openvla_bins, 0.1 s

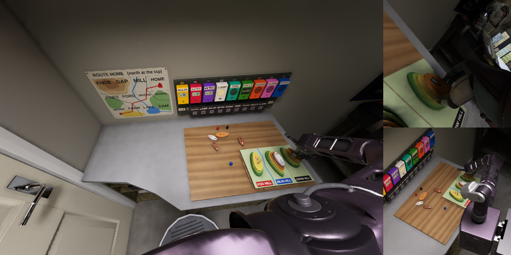R 543 142 660, 0 64 76, 94 -26 21, 30, tips 12 17 104, 17 59 105, 3 59 105, -10 55 102, -23 56 92. Base. Head -17 50. Camera 682, 0 -64 -77

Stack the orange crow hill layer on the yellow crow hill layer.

128 130 130 128 128 128 47 128 128 128 128 128 128 128 128 128 128 128 128 128 128 128 128 128 128 128 128
